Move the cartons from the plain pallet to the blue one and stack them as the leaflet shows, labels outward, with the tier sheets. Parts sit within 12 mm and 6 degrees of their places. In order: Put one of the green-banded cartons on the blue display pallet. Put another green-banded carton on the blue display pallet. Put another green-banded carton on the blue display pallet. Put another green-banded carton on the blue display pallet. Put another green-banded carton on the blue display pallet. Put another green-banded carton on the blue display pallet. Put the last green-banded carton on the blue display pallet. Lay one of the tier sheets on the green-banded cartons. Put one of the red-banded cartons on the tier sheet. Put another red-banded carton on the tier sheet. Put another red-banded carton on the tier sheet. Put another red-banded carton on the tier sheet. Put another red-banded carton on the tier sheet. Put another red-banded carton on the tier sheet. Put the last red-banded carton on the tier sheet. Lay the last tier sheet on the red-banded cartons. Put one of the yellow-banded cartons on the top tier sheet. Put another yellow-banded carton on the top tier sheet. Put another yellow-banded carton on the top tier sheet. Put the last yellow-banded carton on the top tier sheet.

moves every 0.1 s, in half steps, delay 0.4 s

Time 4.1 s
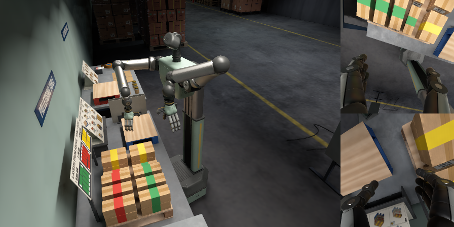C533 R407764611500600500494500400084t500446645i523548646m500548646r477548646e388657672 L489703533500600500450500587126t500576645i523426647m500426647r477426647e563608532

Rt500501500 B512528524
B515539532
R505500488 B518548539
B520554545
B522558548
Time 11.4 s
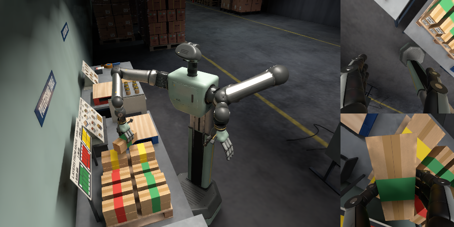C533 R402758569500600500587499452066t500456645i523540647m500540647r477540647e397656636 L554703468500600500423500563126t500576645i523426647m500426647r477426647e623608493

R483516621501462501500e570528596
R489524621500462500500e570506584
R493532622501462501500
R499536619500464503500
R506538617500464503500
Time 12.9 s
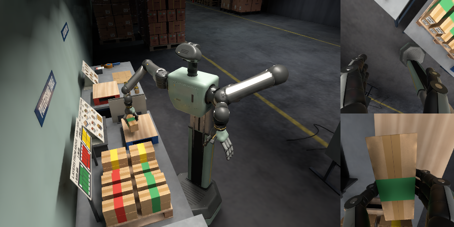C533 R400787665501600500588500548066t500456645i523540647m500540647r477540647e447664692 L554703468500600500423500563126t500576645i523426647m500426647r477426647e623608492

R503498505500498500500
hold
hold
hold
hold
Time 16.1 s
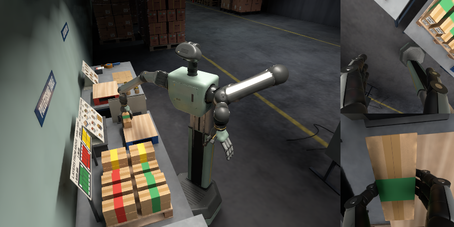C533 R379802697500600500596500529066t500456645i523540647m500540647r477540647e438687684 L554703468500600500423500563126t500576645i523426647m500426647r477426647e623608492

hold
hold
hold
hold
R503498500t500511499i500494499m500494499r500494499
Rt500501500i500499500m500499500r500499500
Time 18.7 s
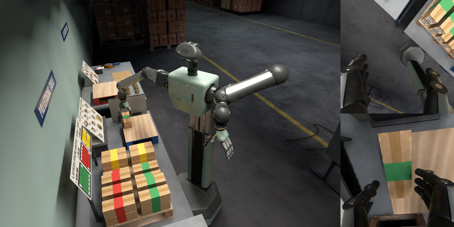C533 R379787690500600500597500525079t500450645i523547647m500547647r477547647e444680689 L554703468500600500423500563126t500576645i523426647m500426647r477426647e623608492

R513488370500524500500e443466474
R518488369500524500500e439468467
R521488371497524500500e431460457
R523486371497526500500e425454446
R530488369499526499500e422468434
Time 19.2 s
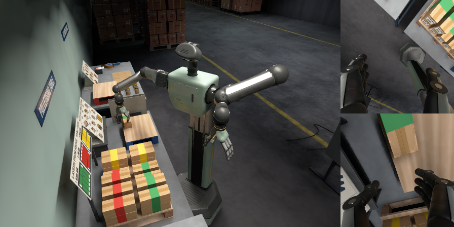C533 R379781653499600501600501501079t500450645i523547647m500547647r477547647e435676684 L554703468500600500423500563126t500576645i523426647m500426647r477426647e623607492

R532486373499526499500e428480431
R538486373499526499500
R542488377499526499500
R544486378500526500500
R548486380500526500500
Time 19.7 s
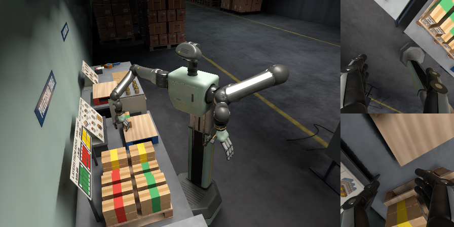C533 R385778617499600501598501478079t500450645i523547647m500547647r477547647e415667669 L554703468500600500423500563126t500576645i523426647m500426647r477426647e623607492

R554486376499526501500
R558486383500526500500
R561486383499526499500e465492380
R564486386499528499500
R567486388500528500500
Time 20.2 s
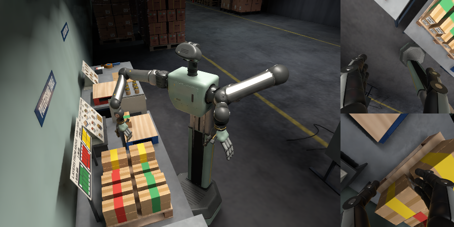C533 R397775583499600501589501455079t500450645i523547647m500547647r477547647e399666642 L554703468500600500423500563126t500576645i523426647m500426647r477426647e623608492

R573488394500526500500
R577486395500524500500e506498369
R582486396500526500500e516490367
R582486399499526501500e528500372
R588488401500526500500e535508382
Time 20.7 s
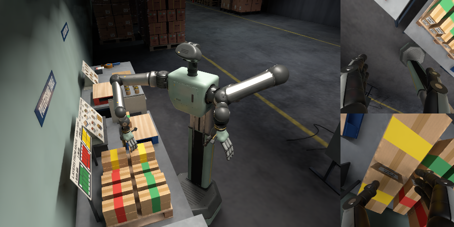C533 R414772551499600501576501435079t500450645i523547647m500547647r477547647e394666608 L554703468500600500423500563126t500576645i523426647m500426647r477426647e623608493

R589488405499526499500e544510387
R592488408499524499500e554506388
R592488411499524501500e563504393
R597492415500524500500e574494392
R597494418500524500500e581492403
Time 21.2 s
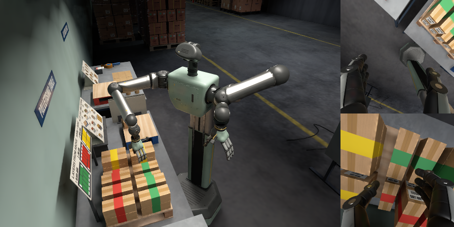C533 R436769523499600501558501418079t500450645i523547647m500547647r477547647e402666574 L554703468500600500422500563126t500576645i523426647m500426647r477426647e623608493

R596494422497522500500e581506414
R591496431497520500500e582502426
R572498449500516500500e574490440
R550498464500512500500e557490460
R525498484
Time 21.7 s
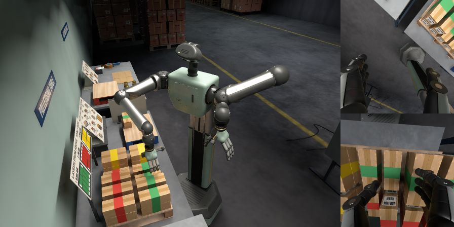C533 R462767499499600501538502407079t500450645i523547647m500547647r477547647e422666547 L554703468500600500423500563126t500576645i523426647m500426647r477426647e623608493

hold
hold
hold
hold
R501498501
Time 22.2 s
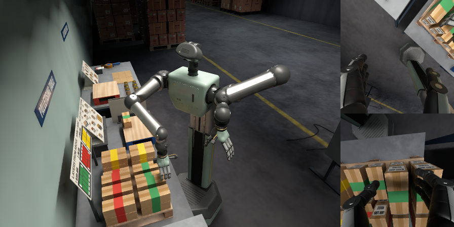C533 R477767488499600502527502404079t500450645i523547647m500547647r477547647e434664538 L554703468500600500422500563126t500576645i523426647m500426647r477426647e623607492

R490498499
R470500495499500499500
R450502490
R437502487
R431500484497500500500
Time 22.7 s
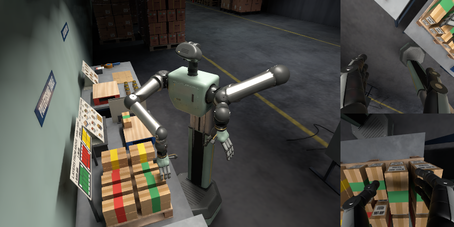C533 R477767488499600501528501404079t500450645i523547647m500547647r477547647e434664538 L554703468500600500422500563126t500576645i523426647m500426647r477426647e623607492

R428500484
R448512489
R476530497
R496546502
R501554501e515532492
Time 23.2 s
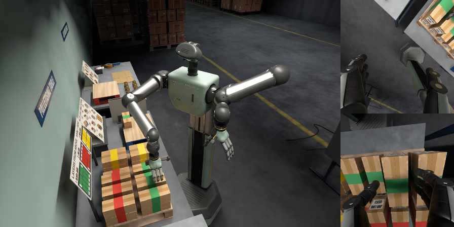C533 R463767484500600500528500404079t500450645i523547647m500547647r477547647e429664541 L554703468500600500423500563126t500576645i523426647m500426647r477426647e623607492

R500550503e514528494
R500540503e511524497
R500526503
hold
R501518501
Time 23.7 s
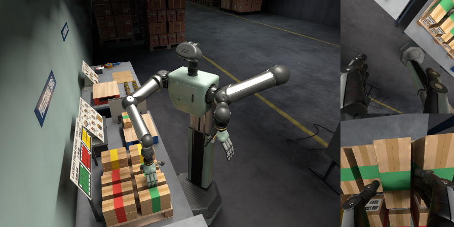C533 R457778482500600500528500404079t500450645i523547647m500547647r477547647e430671541 L554703468500600500423500563126t500576645i523426647m500426647r477426647e623608493

hold
hold
Rt500504500i500497500m500497500r500497500
Rt500505500i500495500m500495500r500495500
Rt500505500
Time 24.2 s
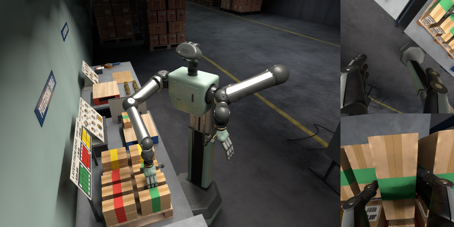C533 R456783483501600498528498404079t500450645i523546647m500547647r477547647e430673542 L554703468500600500423500563126t500576645i523426647m500426647r477426647e623608492

Rt500504500i500495500m500495500r500495500
Rt500499500i500499500m500500499r500500499
Rt500505500i500498500m500498500r500498500
Rt500515499i500494499m500494499r500494499
Rt500525497i500489499m500489499r500489499
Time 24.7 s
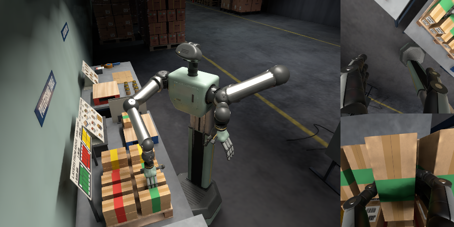C533 R456783483500600500528500404071t500453645i523542647m500542647r477543647e431673541 L554703468500600500422500563126t500576645i523426647m500426647r477426647e623608493

Rt500525496i500488499m500489499r500489499
Rt500527495i500486498m500486498r500487498
Rt500526495
Rt500524496m500487499r500488499
Ri500487499m500488499
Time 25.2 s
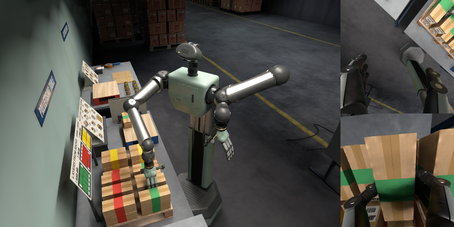C533 R456783483500600500528500404067t500455645i523539646m500539646r477539646e431673541 L554703468500600500422500563126t500576645i523426647m500426647r477426647e623608493

R500484503t500523497i500488499r500489499
R500456503t500522497m500489499
R495420506500502500500
R487384515500504500500
R473380530500508500500e458426532
R456392547500514500500e450430547
R439422566500520500500e441438563
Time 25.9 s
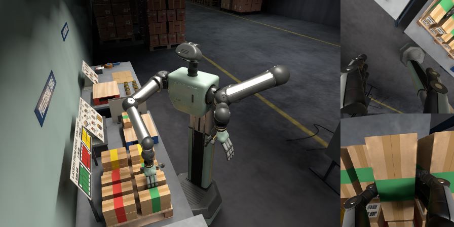C533 R456775483500600500527500404066t500455645i523539647m500539647r477539647e428668542 L554703467500600500422500563126t500576645i523426647m500426647r477426647e623608493

R426460584500526500500e438456576
R417486597501530499500e434480589
R420496603501532499500e438494597
R421494604500532500500e445498601
R427498606501532501500e450500608
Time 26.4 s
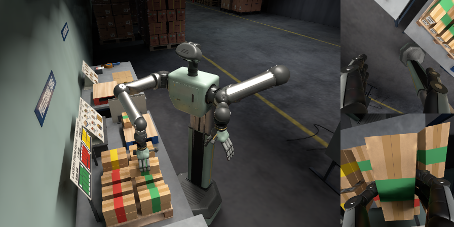C533 R445753494500600499515499401066t500455645i523539647m500539647r477539647e417654553 L554703468500600500422500563126t500576645i523426647m500426647r477426647e623607493

R433500606501530501500e461508604
R435504613501532501500e467510612
R440508613500532500500e476510618
R442510614500532500500e486512618
R446508618501532499500e496516619
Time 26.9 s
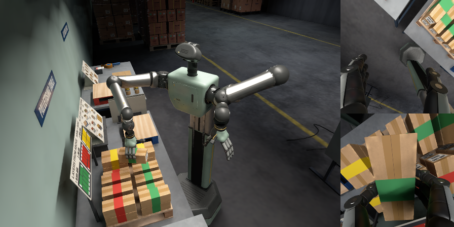C533 R424753521500600499485499401066t500455645i523539647m500539647r477539647e400651581 L554703468500600500423500563126t500576645i523426647m500426647r477426647e623608493

R452506618500532500500e506516620
R458508620500532500500e516524624
R462510618500532500500
R465510621501532501500
R471508624501532501500
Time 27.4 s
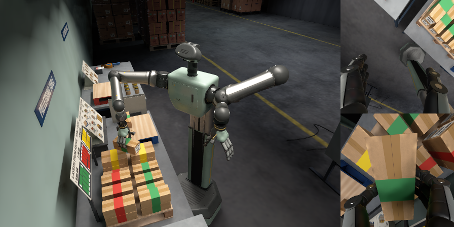C533 R406757556500600499453499412066t500455645i523539647m500539647r477539647e394656622 L554703468500600500423500563126t500576645i523426647m500426647r477426647e623608493

R475508625501532501500
R478508625500532500500
R482514620500530500500
R489528621503530500500
R493540617503528500500e563506564
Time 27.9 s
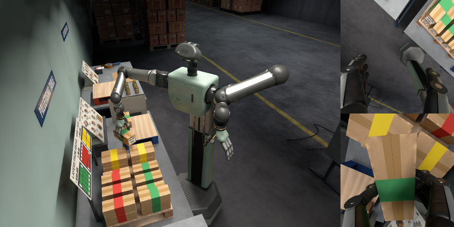C533 R398761585500600499431499427066t500455645i523539647m500539647r477539647e402662650 L554703468500600500423500563126t500576645i523426647m500426647r477426647e623608493

R494548612500528500500
R497552609500528500500
R502554612501526501500
R503558602501524501500e543502530
R505566588501520501500e526512515
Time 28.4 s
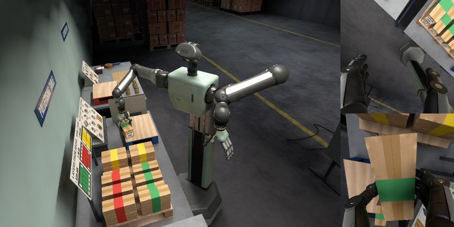C533 R393771621500600499412500452066t500455645i523539647m500539647r477539647e425668679 L554703468500600500423500563126t500576645i523426647m500426647r477426647e623608492

R505566558499514501500e499504499
R504556525e475496483
R505538507501502501500e470498479
R501512499
hold
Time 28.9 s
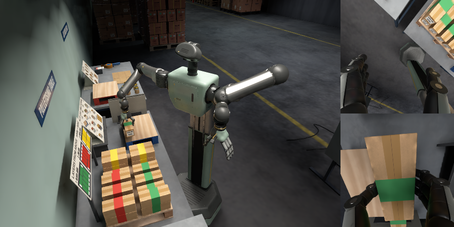C533 R393790646500600499404500471066t500455645i523539647m500539647r477539647e433668684 L554703469500600500423500563126t500576645i523426647m500426647r477426647e623608492

hold
hold
hold
R502504504
R501512508e484496488
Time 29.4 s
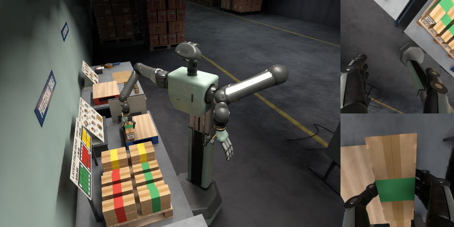C533 R393796647500600500404500471066t500455645i523539647m500539647r477539647e429668681 L553703468500600500423500563126t500576645i523426647m500426647r477426647e623608492

R499512513e479494484
R501512511
R502514507
R503516503500500500500
R504508498e482500484
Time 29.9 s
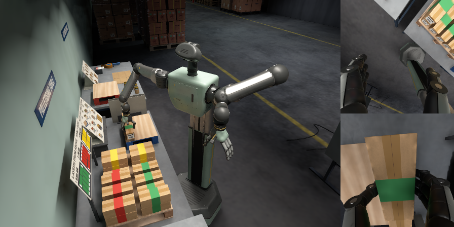C533 R393799648500600500404500471066t500455645i523539647m500539647r477539647e427667680 L553703468500600500423500563126t500576645i523426647m500426647r477426647e623608492

hold
hold
hold
R501494501500500500500t500521497r500490499
hold
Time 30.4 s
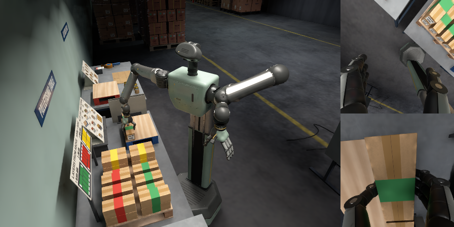C533 R392802649499600500404500471066t500455645i523539647m500539647r477539646e423667677 L554703468500600500422500563126t500576645i523426647m500426647r477426647e623607492

hold
hold
R503494500
hold
hold
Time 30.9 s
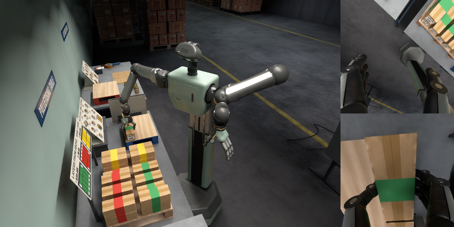C533 R392802649499600500404500471066t500455645i523539647m500539647r477539647e423667677 L554703468500600500423500563126t500576645i523426647m500426647r477426647e623607492

hold
Rt500520498i500489499
R503498500t500510500i500495500m500495500r500495500
Rt500499500i500500501m500500501r500500501
Ri500501500m500501500r500501500
hold
Rt500499500i500501500m500501500r500501500
Rt500499500i500502500m500502500r500502500
Rt500495500i500506500m500506500r500506500
Rt500495500i500506500m500506500r500506500
Rt500497500
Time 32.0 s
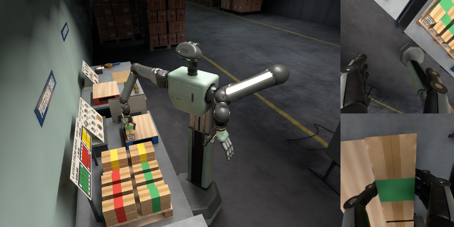C533 R392802649500600500404500471070t500453645i523541647m500541647r477541647e423666677 L554703468500600500423500563126t500576645i523426647m500426647r477426647e623607492

Rt500499500
Rt500502500
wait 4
R503498503
hold
hold
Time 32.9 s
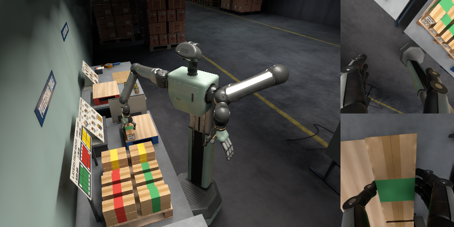C533 R392802649500600500404500471079t500450645i523547647m500547647r477547647e423666677 L554703468500600500423500563126t500576645i523426647m500426647r477426647e623607492

R501494501
R503470500e512486513
R502444494499498499500
R503422476499494499500
R501412448500490500500
R500436412503482500500
R500466382501476499500
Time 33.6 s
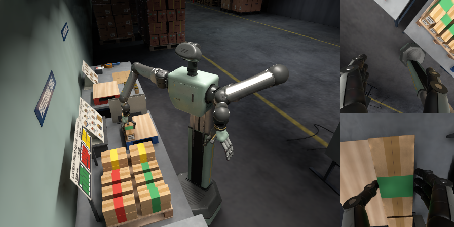C533 R392796649500600500404500471079t500451645i523547647m500547647r477547647e426664680 L553703468500600500423500563126t500576645i523426647m500426647r477426647e623608492

R502480371500472500500
R505482368500472500500
R511482370500472500500
R515480374500472500500
R519480373500472500500e432510405
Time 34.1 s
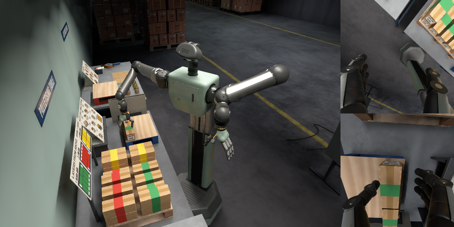C533 R392782624500600500411500454079t500451645i523547647m500547647r477547647e421663675 L554703468500600500422500563126t500576645i523426647m500426647r477426647e623607492

R522480370500472500500e437506393
R522480373500472500500e445502393
R528480372500470500500e453506384
R531480378500472500500e463502382
R535480376499472499500e471500376
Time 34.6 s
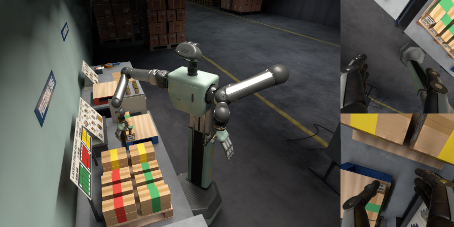C533 R396777589500600500426500433079t500451645i523547647m500547647r477547647e403666651 L554703468500600500422500563126t500576645i523426647m500426647r477426647e623607492

R541480376499472499500e480492372
R542480377500470500500e489488370
R547480378500470500500e501490370
R548482382500472500500e512494372
R553484386500472500500e521496380
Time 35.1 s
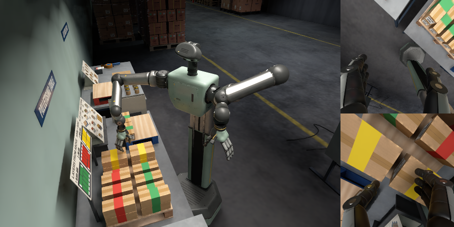C533 R404772555501600500447500415079t500451645i523547647m500547647r477547647e394666619 L554703468500600500423500563126t500576645i523426647m500426647r477426647e623607492

R557488385497470500500e530498379
R561492386499470501500
R564492386500472500500
R568496390499472499500
R569498392497472500500e567502394
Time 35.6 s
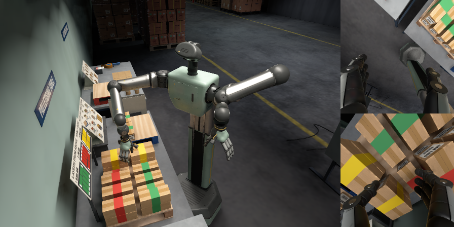C533 R416768525501600501469501405079t500451645i523547647m500547647r477547647e396665591 L554704468500600500422500563126t500576645i523426647m500426647r477426647e623607492

R574498392499470501500e583500392
R575498398499472501500e590502398
R579498402499472499500e598504408
R579498402499472499500
R578498409499474501500
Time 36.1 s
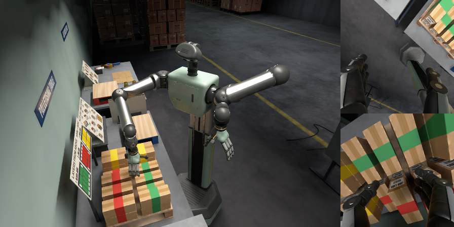C533 R436767491500600501499501400079t500451645i523547647m500547647r477547647e415665554 L554703468500600500422500563126t500576645i523426647m500426647r477426647e623607492

R574498419499478501500
R560496435497482500500
R541498456497486500500
R521498479
hold
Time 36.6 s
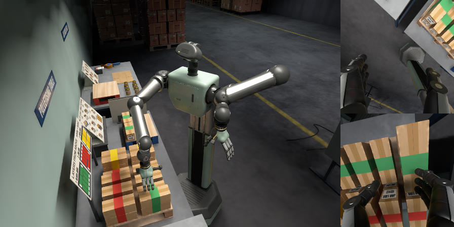C533 R458767465500600502524501403079t500451645i523547647m500547647r477547647e446668532 L554703468500600500422500563126t500576645i523426647m500426647r477426647e623607492

hold
R499498504
hold
hold
hold
